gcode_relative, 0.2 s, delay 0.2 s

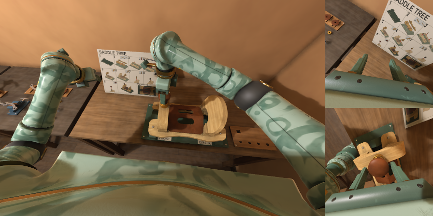R 411 31 274, 0 0 -100, 99 -12 0, 66. L 465 403 275, 57 23 -79, 37 -93 0, 62. Base. Camera 96 8 652, 54 6 -84, 11 -99 0

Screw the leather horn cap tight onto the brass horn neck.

T1 G91 G1 X0.0 Y0.0 Z0.0 A0.0 B0.0 C0.0 S50.0
